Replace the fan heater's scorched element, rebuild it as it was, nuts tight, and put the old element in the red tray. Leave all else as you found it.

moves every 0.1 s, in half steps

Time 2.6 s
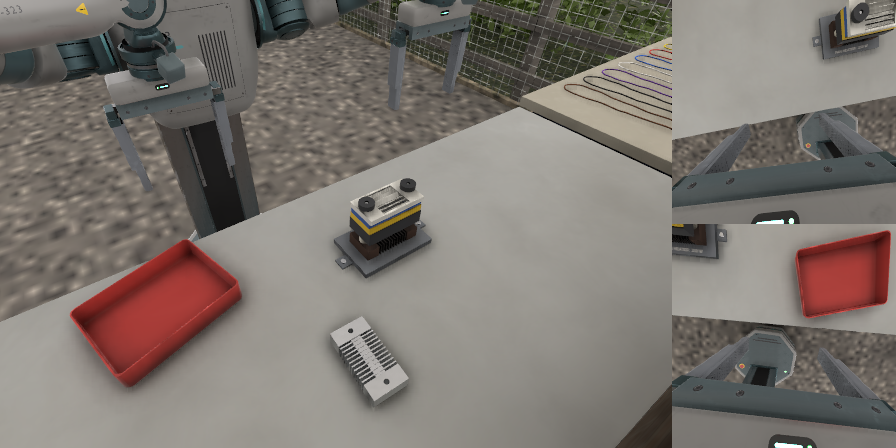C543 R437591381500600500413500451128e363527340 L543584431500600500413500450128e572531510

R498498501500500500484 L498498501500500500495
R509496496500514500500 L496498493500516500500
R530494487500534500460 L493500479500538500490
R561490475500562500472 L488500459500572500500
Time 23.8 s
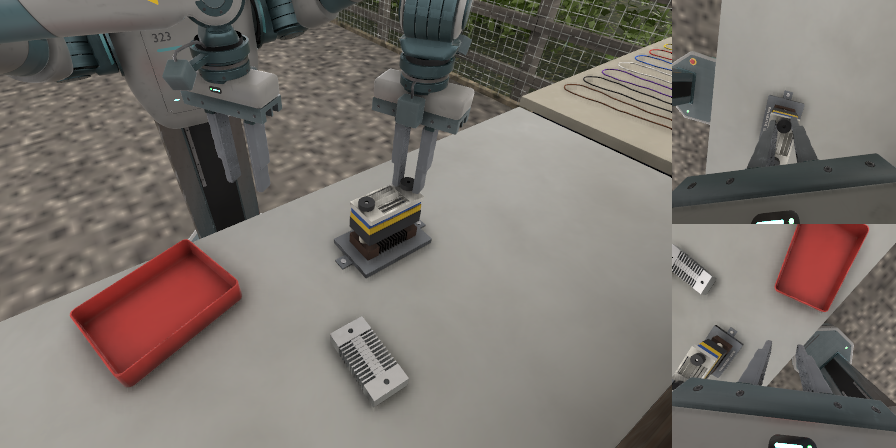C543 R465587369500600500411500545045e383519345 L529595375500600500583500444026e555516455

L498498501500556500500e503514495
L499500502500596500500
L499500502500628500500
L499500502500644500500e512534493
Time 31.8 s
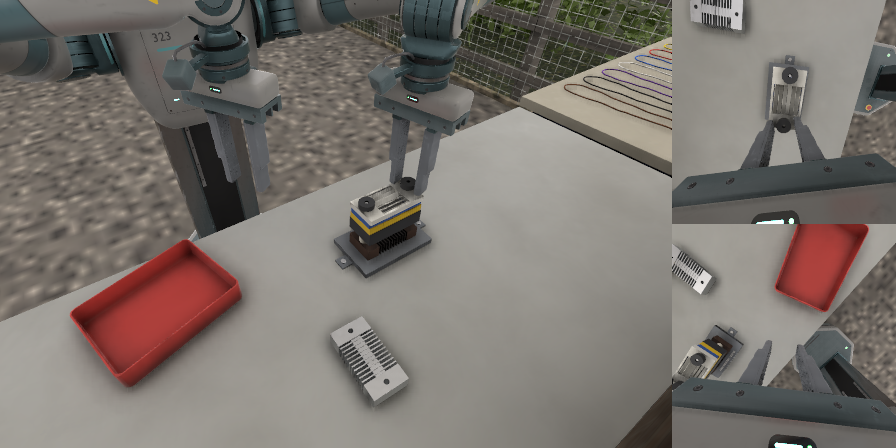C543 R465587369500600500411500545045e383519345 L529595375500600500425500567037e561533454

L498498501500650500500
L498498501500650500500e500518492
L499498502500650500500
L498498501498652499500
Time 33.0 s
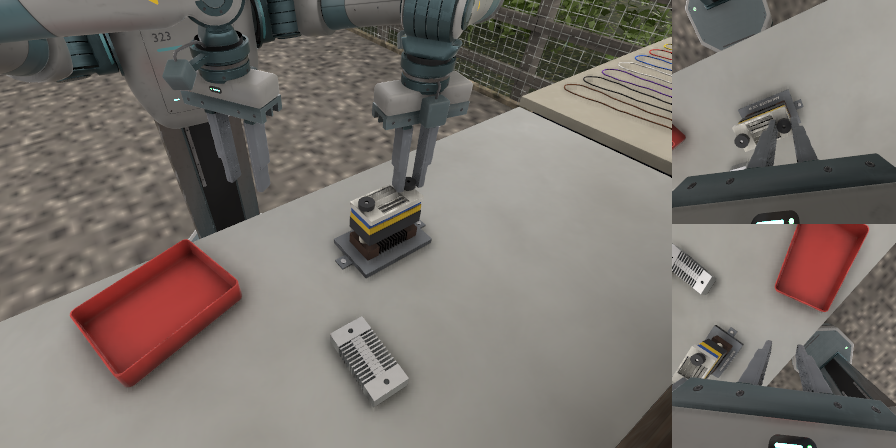C543 R465587369500600500411500545045e383519345 L529595375499600500592500538026e562540452

L498498501500374500500
L498498501500356500500
L498498501500350500500e496484499
L498498501500348500500
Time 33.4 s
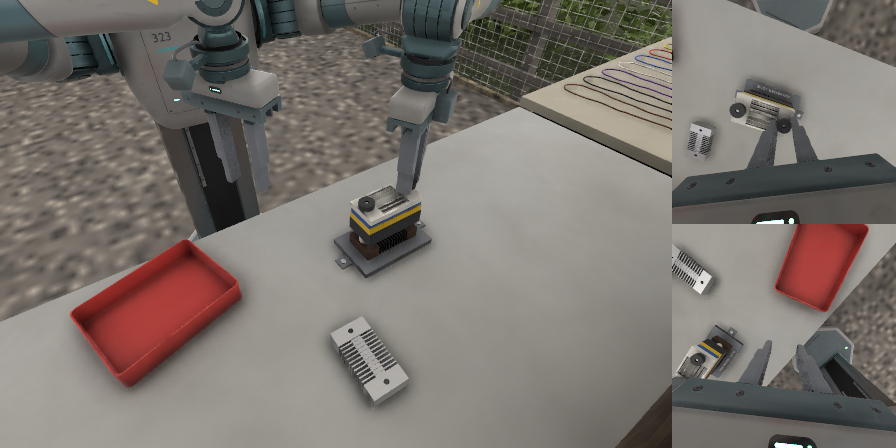C543 R465587369500600500411500545045e383519345 L529595375499600500540500591026e562538453

L498498501500348500500
L498498501500346500500e494482498
L498496501500346500500
L498496501500346500500
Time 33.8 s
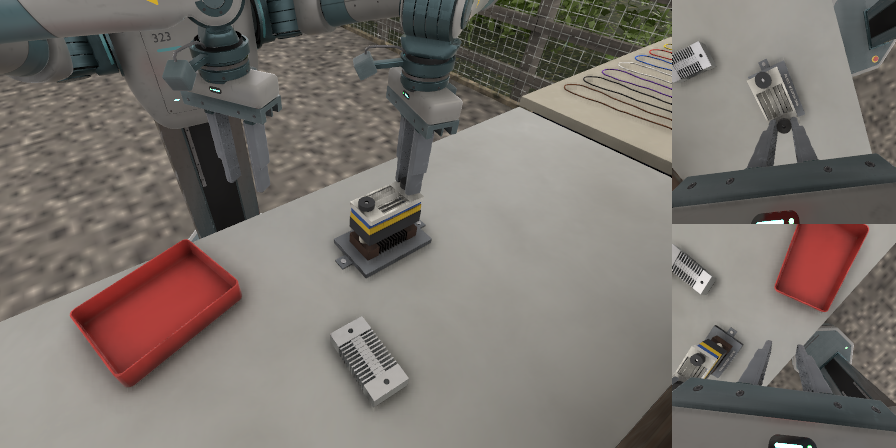C543 R465587369500600500411500545045e383519345 L529594374500600500459500591026e561535453

L498496501500348500500e492478498
L498496501500348500500
L498494501500348500500
L497494503500346500500e492478498
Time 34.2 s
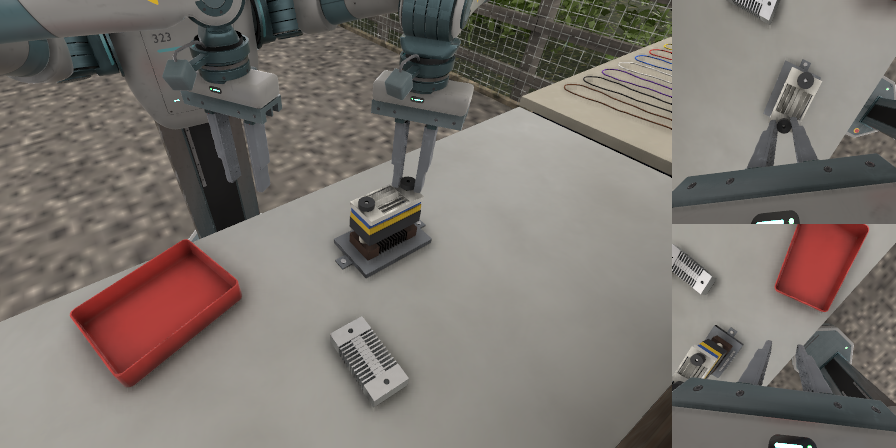C543 R465587369500600500411500545045e383519345 L529594374500600500405500532026e561532454

L497494503500346500500
L497494503500346500500e490474497
L497494503500348500500
L497492503500348500500e490476497
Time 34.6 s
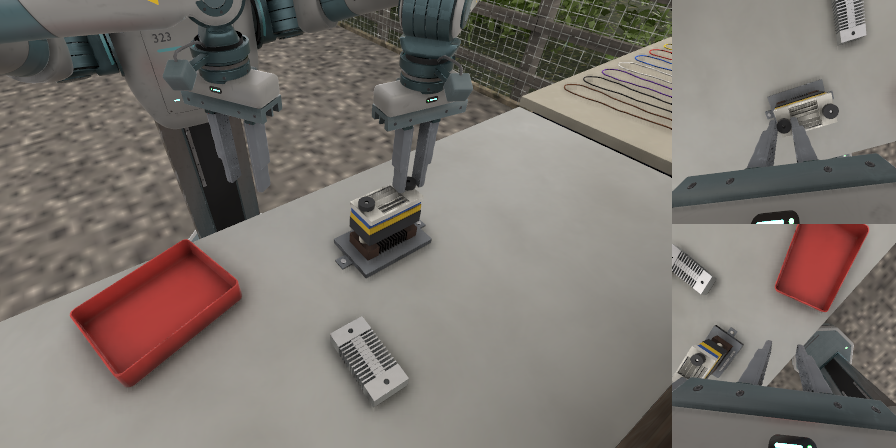C543 R465587369500600500411500545045e383519345 L529594374500600500413500451026e560528454

L497492503500348500500e488474497
L497492503500348500500e488472497
L495492503500346500500e486468498
L498496501500346500500e486472496
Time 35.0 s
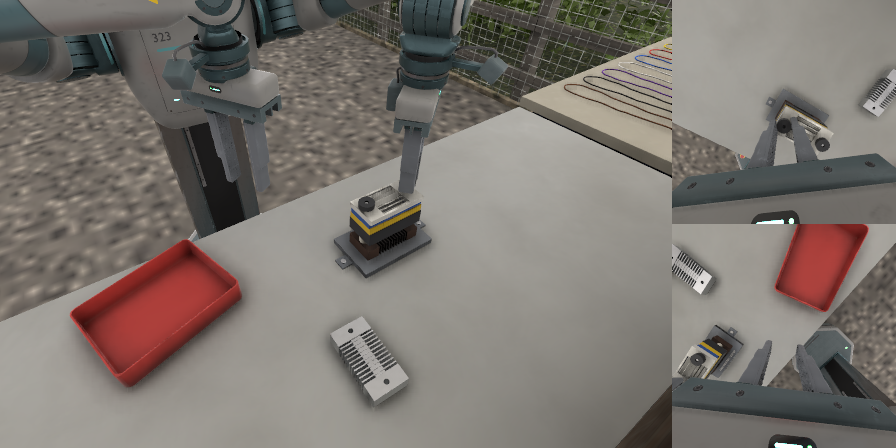C543 R465587369500600500411500545045e383519345 L529594375501600500478500403026e558523455

L498496501499346502500
L498496501499348502500
L498494501500348500500e486472498
L498496501500356500500
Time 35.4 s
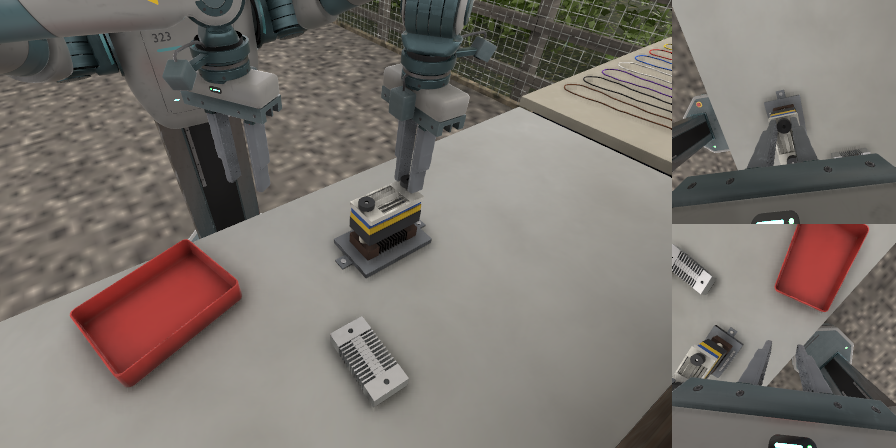C543 R465587369500600500411500545045e383519345 L529594375500600500557501418026e556519455

L498496501500394500500
L498496501500438500500
L498498501
hold
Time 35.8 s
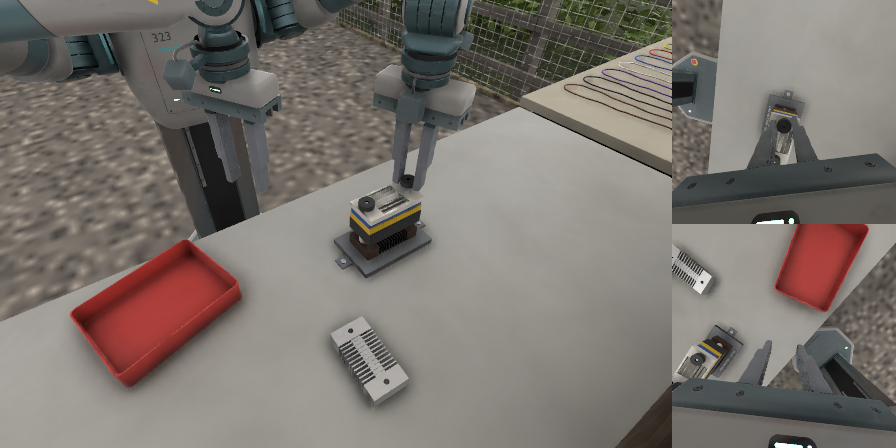C543 R465587369500600500411500545045e383519345 L529593375500600501583501444026e555516455

hold
hold
L499474502
L505452505498502499500
L530444520498512499500e505484526
